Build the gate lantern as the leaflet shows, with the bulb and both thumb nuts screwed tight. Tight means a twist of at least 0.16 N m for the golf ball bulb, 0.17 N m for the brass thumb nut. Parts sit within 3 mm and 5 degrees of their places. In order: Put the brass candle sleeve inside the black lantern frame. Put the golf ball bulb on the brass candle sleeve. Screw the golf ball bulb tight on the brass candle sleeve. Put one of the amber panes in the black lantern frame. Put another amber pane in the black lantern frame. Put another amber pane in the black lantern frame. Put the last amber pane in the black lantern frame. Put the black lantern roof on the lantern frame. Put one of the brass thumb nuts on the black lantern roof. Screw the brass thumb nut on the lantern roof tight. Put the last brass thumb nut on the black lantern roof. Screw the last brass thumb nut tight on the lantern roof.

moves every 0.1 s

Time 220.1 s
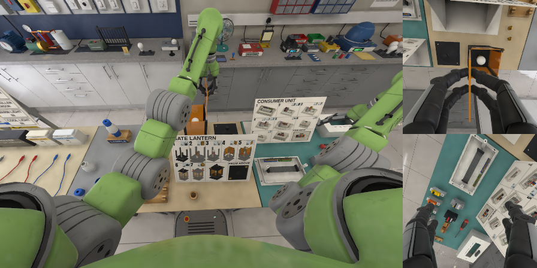C557 R646623329500600500444500583126t518426647i518574647m482574647r482426647e590582279 L504609378499600500400499493000t518506646i518493647m482494646r482507646e478570309 E498556

Lt500482490r500482491
hold
L499500499
L500506502500502500500
L501512504500503500500
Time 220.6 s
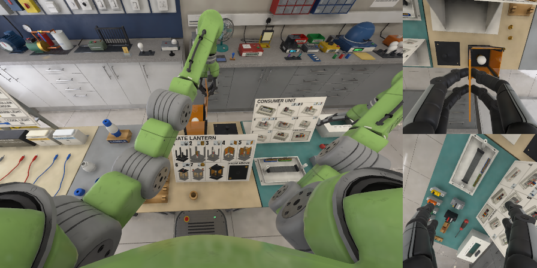C557 R646623329500600500444500583126t518426647i518574647m482574647r482426647e590582280 L505610379499600500400499494000t518506646i518493647m482494646r482507646e478570310 E498556

L501515502
L500513499
L499508497e500506500
L498503497e500501500
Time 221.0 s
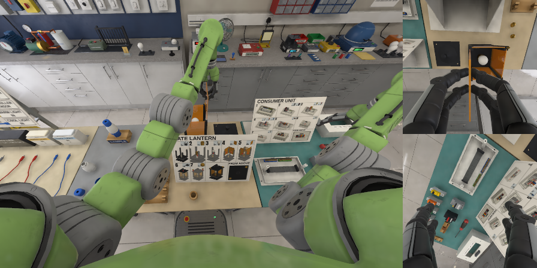C557 R646624329500600500444500583126t518426647i518574647m482574647r482426647e590583279 L505616380499600500400499496000t518506646i518493647m482494646r482507646e478575310 E498556

L498503497
L498505498
L499508498
L499509498
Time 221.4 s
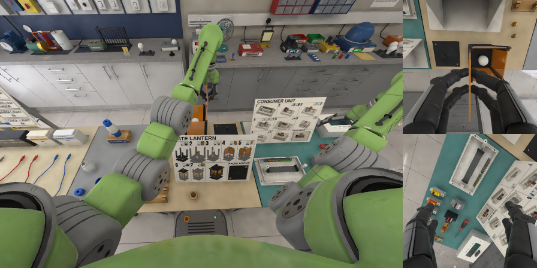C557 R646624329500600500444500583126t518426647i518574647m482574647r482426647e590583280 L505619380499600500400499496000t518506646i518493647m482494646r482507646e478576310 E498556

L498506498
L498501498
hold
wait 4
L500498498
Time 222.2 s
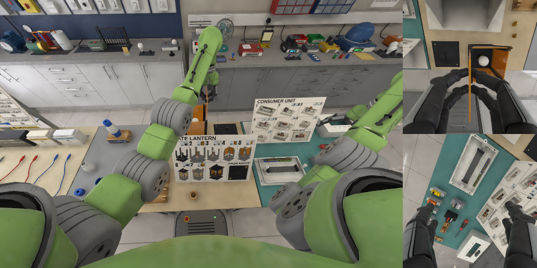C557 R646624329500600500444500583126t518426647i518574647m482574647r482426647e590583280 L505620380499600500400499496000t518506646i518493647m482494646r482507646e478578310 E498556

hold
hold
L498499497
hold
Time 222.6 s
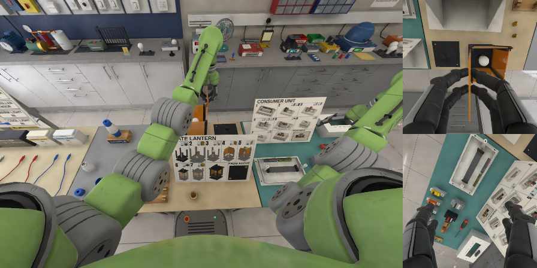C557 R646624329500600500444500583126t518426647i518574647m482574647r482426647e590583279 L505620380499600500400499496000t518506646i518493647m482494646r482507646e478578310 E498556

L498509498
L498525498
L498538498500500499500
L498543498
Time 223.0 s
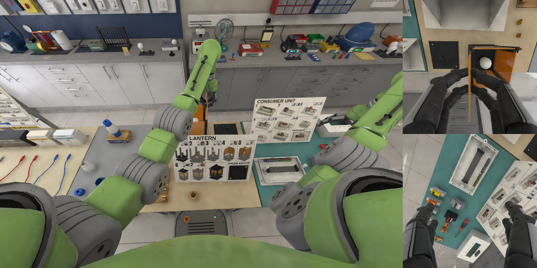C557 R646624329500600500444500583126t518426647i518574647m482574647r482426647e590583280 L505631380500600500400500496000t518506646i518493647m482494646r482507646e478584310 E498556

L498545498501500499500
L499546497
L499541497
L499534498t500481489i500523488m500523487r500483492
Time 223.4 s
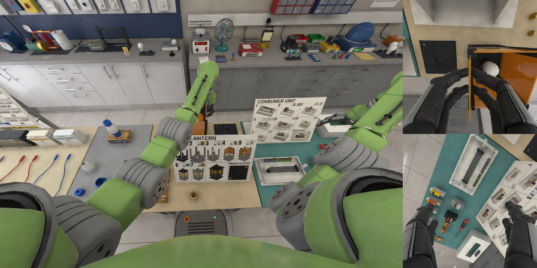C557 R646624329500600500444500583126t518426647i518574647m482574647r482426647e590583279 L505648380500600500400500496000t518506646i518493647m482494646r482507646e477596308 E498556

L499526498
L499518498
L499510498
hold
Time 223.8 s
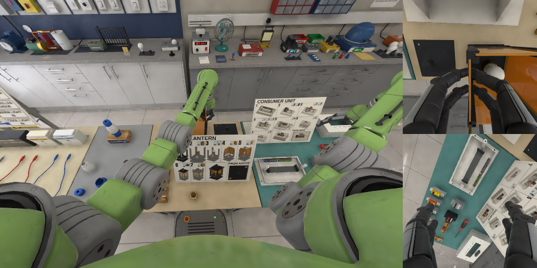C557 R646624329500600500444500583126t518426647i518574647m482574647r482426647e590583280 L505657380500600500400500496000t518506646i518493647m482494646r482507646e477600307 E498556

hold
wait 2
Rt500506500i500494500m500494500r500506500 Lt500491496i500511495m500511495r500492497
Rt500512500i500489500m500489500r500511500 Lt500501500i500500501m500500501r500500501
Rt500511500i500489500m500489500r500511500 Li500499500m500499500r500501500
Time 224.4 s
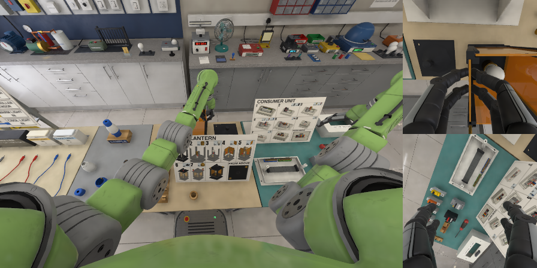C557 R646624329500600500444500583120t518432647i518568647m482568647r482432647e590583280 L505656380500600501400500496000t518507647i518492647m482494647r482508647e477600307 E498556

Rt500509499i500489499m500489499r500511499 L499501498t500501500i500498500m500498500r500501500
Rt500506500i500489500m500489500r500511500 Lt500501499i500498499m500498499r500502499
Rt500505500i500489500m500489500r500511500 Lt500503499i500497499m500497499r500503499
Rt500506500i500488500m500488500r500512500 Lt500510500i500491500m500491500r500509500
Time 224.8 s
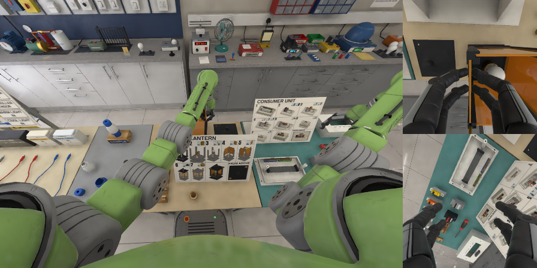C557 R646624329500600500444500583096t518442647i518554647m482554647r482446647e590583280 L505657380500600500400500496003t518509646i518490647m482491646r482511647e477600307 E498556

Rt500507500i500489500m500489500r500511500 Lt500510500m500491500r500508500
Rt500508500i500489500m500489500r500511500 Lt500506500r500506500
Rt500508500i500488500m500488500r500512500 Lt500502500i500497500r500502500
Rt500508500i500488500m500488500r500512500
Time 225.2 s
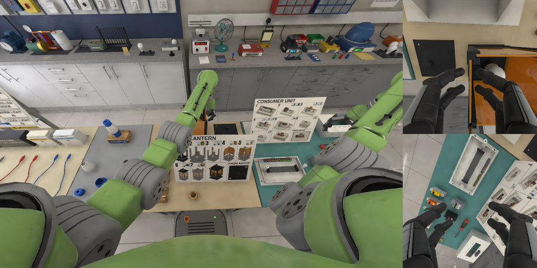C557 R646624329500600500444500583074t518451647i518541647m482541647r482459647e590583280 L505657380500600500400500496020t518518646i518482647m482483646r482518647e477600307 E498556

Rt500509500i500488500m500488500r500512500
Rt500509500i500495500m500495500r500505500
Rt500511500i500495500m500495500r500505500
Rt500512500i500496500m500496500r500504500
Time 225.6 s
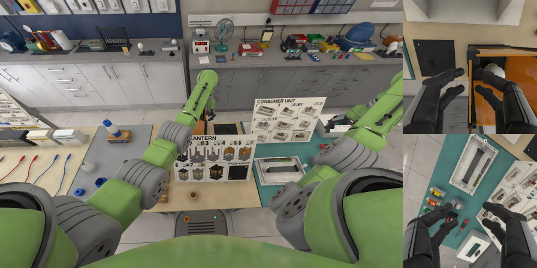C557 R646624329500600500444500583055t518461647i518532647m482532647r482468647e590583280 L505657380500600500400500496021t518518646i518482647m482482646r482518647e477600307 E498556

Rt500503500i500492499m500492499r500508499 L499499498
Rt500514497i500476493m500476493r500524493
Rt500503500i500499500m500499500r500501500
R490503503t500511498i500491498m500491498r500509498 L499489498
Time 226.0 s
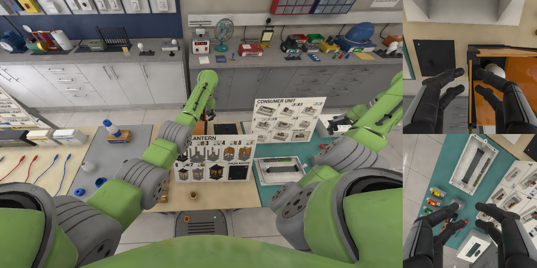C557 R646624329500600500444500583028t518473646i518518644m482518644r482482644e590583280 L505657380500600500400500496021t518518646i518482647m482482646r482518647e477600307 E498556

R477509511500499500500t500497501i500512503m500512503r500488503e490515505 L499474498
R464515519500498500500 L495466496
R455518523500497500500 L489470492500499500500
R451519526500497500500 L477477485500497500500
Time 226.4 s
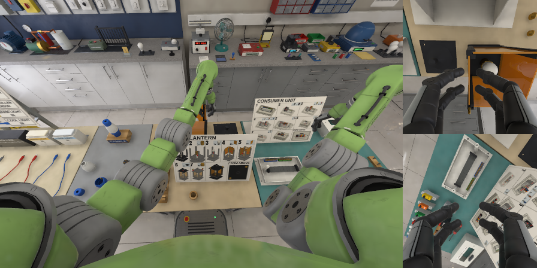C557 R633629336500600500442500582038t518473646i518526646m482526646r482474646e582588281 L503645379500600501400500495021t518518646i518482647m482482646r482518647e476597306 E498556

R450520526500497500500 L463481477499495500500
R451520526500497500500 L451485473499493500500
R451520525501497500500 L446487472499492500500
R452522525501496501500 L443491473499492500500
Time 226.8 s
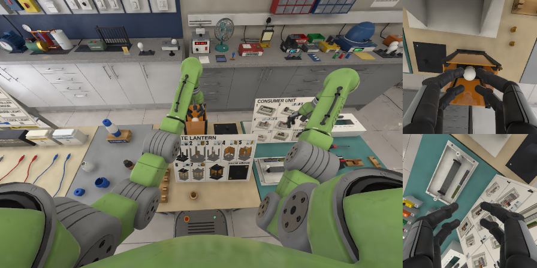C557 R616636346501600500439501579039t518472646i518527647m482527647r482473647e573594283 L489639370501600502401501488021t518518646i518482647m482482646r482518647e466600297 E498556

R452522526500496501500 L441493476498491500500
R453522526500496500500e483515513 L439495479498490501500
R452522526501496500500 L439496482498489501500
R452522526501496500500 L438498484498489501500
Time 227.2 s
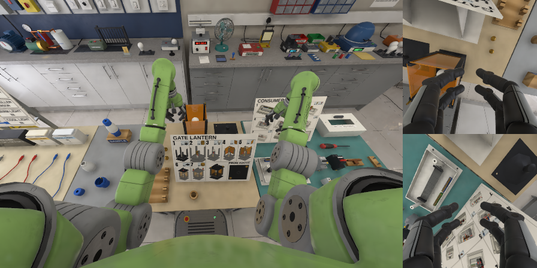C557 R594647359500600500434501575039t518472646i518528647m482527647r482472647e566599288 L463635360501600502404501473021t518518646i518482647m482482646r482518647e455600287 E498556

R452520526501496500500 L437498485499488500500
R451520526501496501500 L436499486499488500500
R451520526501496501500e491505510 L437499487499488500500e477488490
R452520526501496500500e483505520 L438499488499488501500
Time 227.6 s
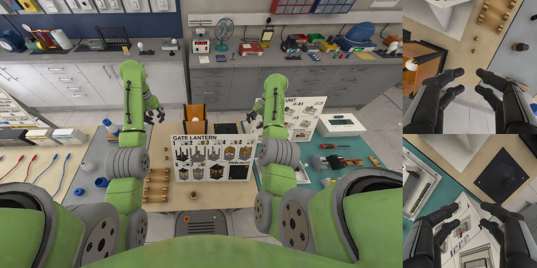C557 R574656370500600500430500571039t518472646i518528647m482528647r482472647e559602294 L438635355501600501410502457021t518518646i518482647m482482646r482518647e445598282 E498556

R453520527501496500500e482504523 L438499487499488501500
R453522526501497500500 L439500486499487501500
R454521527501497500500 L439497485500487501500
R460522521 L440497482500488501500
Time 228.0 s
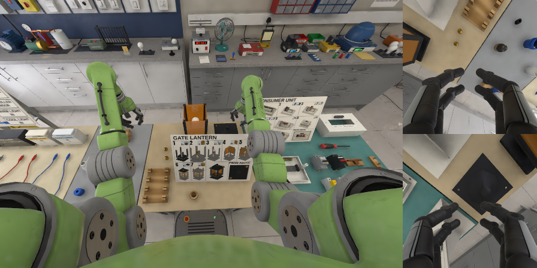C557 R557663379500600499427501568039t518472646i518528647m482528647r482472647e551602303 L415634350501600500417501444021t518518646i518482647m482482646r482518647e436596280 E498556

R471521515501498501500 L441496479500488501500
R484516507 L444494476500488501500
L446493472500489501500
L447491470500489501500
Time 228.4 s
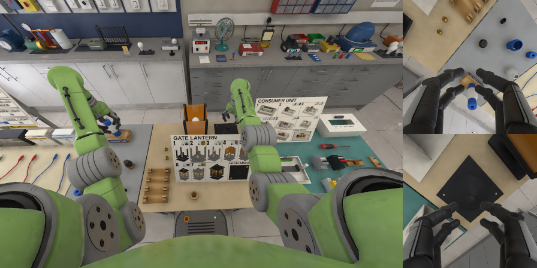C557 R546672385500600499425501566039t518472646i518528647m482528647r482472647e548603308 L389633340501600500430501429021t518518646i518482647m482482646r482518647e427594276 E498556

R502498499501500500500 L448490468500490501500
L449490467500490500500
R501500499 L449490466499491500500
L449489466499492501500
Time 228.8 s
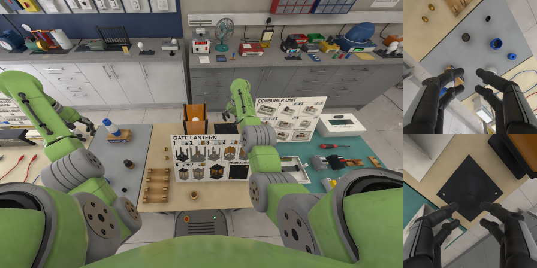C557 R546672385500600500425500566039t518472646i518528647m482528647r482472647e548603308 L367629327501600500440501420021t518518646i518482647m482482646r482518647e416590273 E498556

L450489467500492501500
L455489471500494501500
L463491477500496501500
L477494486500497501500
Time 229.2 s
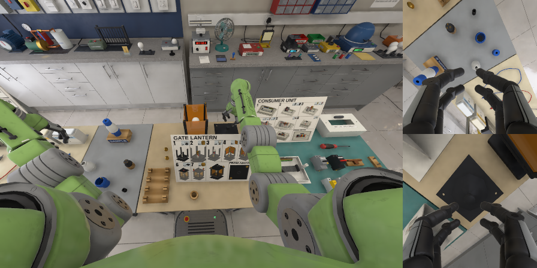C557 R546672385500600500425500566039t518472646i518528647m482528647r482472647e548603308 L348625315501600500448501415021t518518646i518482647m482482646r482518647e406586271 E498556

L491497494
hold
hold
hold
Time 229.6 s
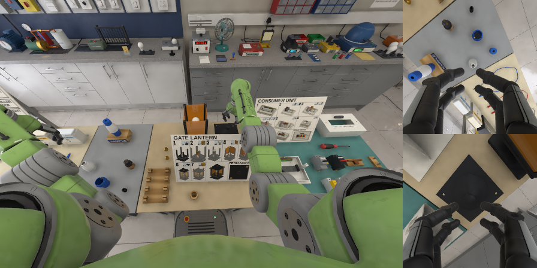C557 R546672385500600500425500567039t518472646i518528647m482528647r482472647e548603308 L345624313501600500449501414021t518518646i518482647m482482646r482518647e405586270 E498556

hold
L502499498
R501499498 L503499499
L504499500
